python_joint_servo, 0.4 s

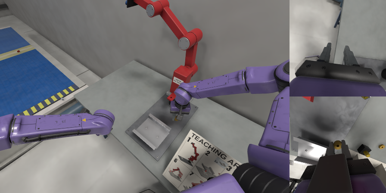R joints 129 52 21 111 87 58 -131, 448 -321 123, 0 -1 -100, -40 -92 1, 25. L joints 101 25 62 112 -96 -87 -25, 503 75 166, 49 14 -86, 50 -85 16, 42. Torso joints 813. Base. Head -18 48. Camera 125 -25 747, 64 -21 -74, -31 -95 0
right.servo_j([2.247, 0.900, 0.374, 1.943, 1.513, 1.013, -2.290])
right.gripper.move(0.025)
left.servo_j([1.764, 0.439, 1.080, 1.960, -1.669, -1.520, -0.443])
left.gripper.move(0.042)
torso.move(0.813)
base.move(0.000, 0.000, 0.000)
head.move(-0.315, 0.837)

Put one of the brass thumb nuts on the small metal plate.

right.servo_j([2.092, 0.606, 0.626, 1.891, 1.584, 1.021, -2.607])
right.gripper.move(0.000)
left.servo_j([1.764, 0.439, 1.080, 1.959, -1.670, -1.519, -0.444])
head.move(-0.312, 0.837)
